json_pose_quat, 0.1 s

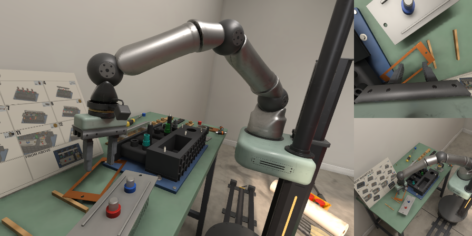R 441 559 72, -1 9 -100, 27 96 8, 48. Base. Camera 136 852 311, 35 -90 -26, -91 -39 12
{"arm": {"position": [0.441, 0.559, 0.072], "rotation": [0.013, -0.135, -0.990, -0.044], "gripper": 0.048}, "base": [0.000, 0.000, 0.000]}

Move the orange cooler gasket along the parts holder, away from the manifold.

{"arm": {"position": [0.453, 0.544, 0.075], "rotation": [0.013, -0.326, -0.945, -0.037]}}
